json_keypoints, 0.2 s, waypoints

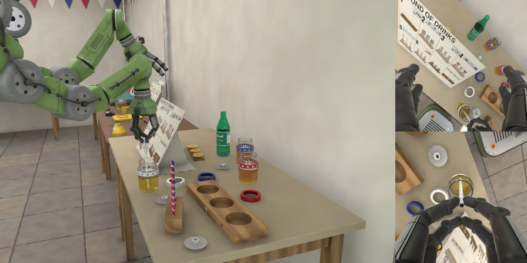R 483 163 210, 4 8 -100, -91 41 0, 3, tips 18 -8 147, 18 10 147, -18 6 145, -18 -6 145. L 550 381 415, 51 13 -85, 63 -73 26, 126, tips 18 74 147, 18 -74 147, -18 -74 147, -18 74 147. Base. Camera 274 -1035 543, 31 92 -25, 95 -33 -1
{"right": {"points": [478.0, 153.0, 330.0, 493.3, 158.1, 210.5, 472.5, 167.4, 210.4], "thumb": [18.2, -8.3, 146.9], "index": [18.4, 10.5, 147.3], "middle": [-18.4, 6.2, 145.3], "ring": [-18.4, -5.9, 145.4]}, "left": {"points": [488.4, 365.3, 517.1, 595.7, 327.6, 434.7, 504.2, 434.8, 396.1], "thumb": [18.4, 74.0, 146.6], "index": [18.4, -74.0, 146.6], "middle": [-18.4, -74.1, 146.5], "ring": [-18.4, 74.0, 146.6]}, "base": [0.0, 0.0, 0.000]}

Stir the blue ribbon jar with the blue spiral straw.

{"right": {"points": [502.2, 161.0, 330.0, 515.8, 166.1, 210.4, 497.5, 174.3, 210.4], "thumb": [18.3, -1.6, 144.1], "index": [17.4, 1.2, 144.0], "middle": [-18.4, 0.4, 142.6], "ring": [-18.4, -0.1, 142.7]}, "left": {"points": [489.6, 366.6, 516.2, 596.9, 328.9, 433.8, 505.5, 436.1, 395.2]}}
